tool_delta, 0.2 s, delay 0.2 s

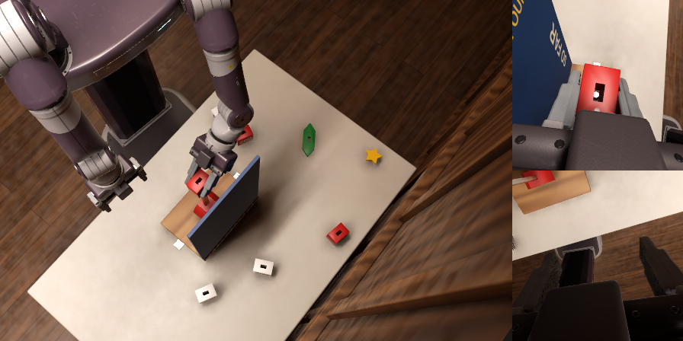R -285 1131 302, 0 100 0, -72 0 -69, 94. L -124 1200 333, -41 72 -56, -78 5 63, 40. Base. Camera 1487, 1 96 30, 100 -1 0

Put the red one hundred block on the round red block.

R499500500 L471503529498500498493 B500500500
